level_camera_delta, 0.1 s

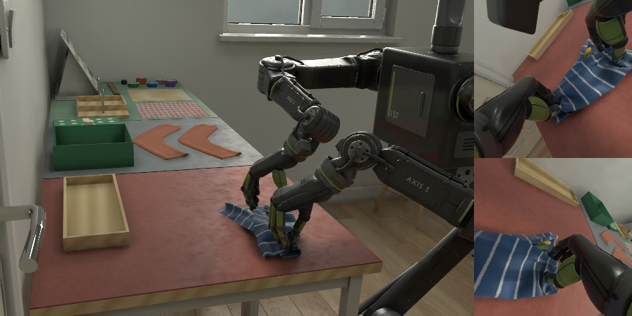R 80 458 1069, 0 100 1, -97 0 26, 34, tips 15 22 125, 21 72 126, 4 72 125, -13 72 121, -28 74 109. L 113 447 892, -7 100 1, 99 7 -11, 0, tips 16 -38 125, 22 -51 126, 4 -48 126, -12 -47 122, -28 -49 109. Base. Camera 476, 1 31 95, 100 -4 0

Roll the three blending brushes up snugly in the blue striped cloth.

R501501500500500500488t500506500i500494500m500495500r500495500l500495500 L500500500t501482493i498510496m500505497r500500500l500500500 B500500500
